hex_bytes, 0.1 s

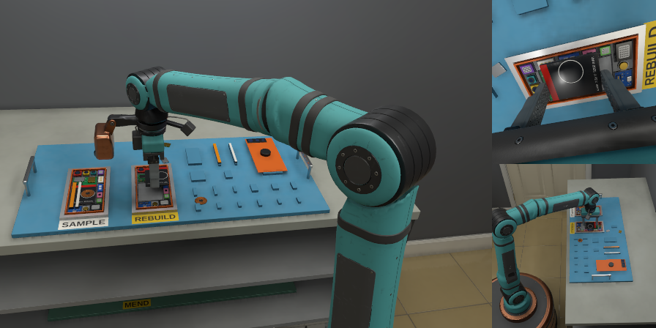R -173 655 916, 0 100 1, 21 0 -98, 71. Camera 710, 4 55 83, 100 -8 0

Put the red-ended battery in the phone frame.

7EF81881A8008008005E3
